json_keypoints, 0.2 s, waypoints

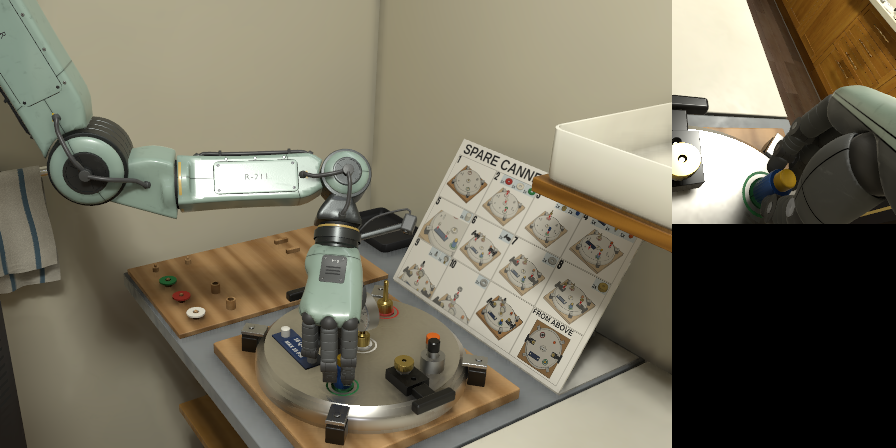R 99 -497 90, 0 0 -100, -100 -1 0, 17, tips 20 37 148, 31 75 150, 8 70 149, -13 49 78. Base. Camera -764 -607 696, 90 13 -41, 15 -99 3
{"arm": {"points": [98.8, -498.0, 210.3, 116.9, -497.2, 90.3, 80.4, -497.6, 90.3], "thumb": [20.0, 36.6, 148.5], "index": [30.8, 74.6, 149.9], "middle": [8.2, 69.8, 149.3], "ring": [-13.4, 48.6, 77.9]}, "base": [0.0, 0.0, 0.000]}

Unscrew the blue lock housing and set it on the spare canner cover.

{"arm": {"points": [97.0, -497.2, 210.1, 107.1, -494.1, 90.2, 87.7, -500.9, 90.1], "thumb": [21.7, 58.4, 140.7], "index": [28.8, 63.1, 146.1], "middle": [7.8, 60.2, 144.7], "ring": [-13.4, 48.6, 73.9]}}
